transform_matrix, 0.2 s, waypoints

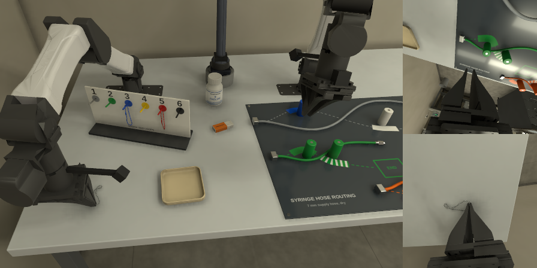R 521 -323 12, -4 0 -100, 99 11 -4, 2. L 373 173 150, 32 -11 -94, -8 99 -15, 12. Camera 902 -90 566, -74 2 -67, 2 100 1
right matrix: -0.108 0.993 -0.038 0.521 0.994 0.108 -0.004 -0.323 0.000 -0.038 -0.999 0.012; gripper: 0.002
left matrix: -0.943 -0.082 0.323 0.373 -0.125 0.985 -0.115 0.173 -0.308 -0.149 -0.940 0.150; gripper: 0.012

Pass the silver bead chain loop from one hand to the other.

right matrix: -0.108 0.993 -0.040 0.511 0.994 0.108 -0.005 -0.323 -0.001 -0.040 -0.999 0.017; gripper: 0.000
left matrix: -0.933 -0.204 0.298 0.371 -0.237 0.968 -0.081 0.173 -0.272 -0.146 -0.951 0.150
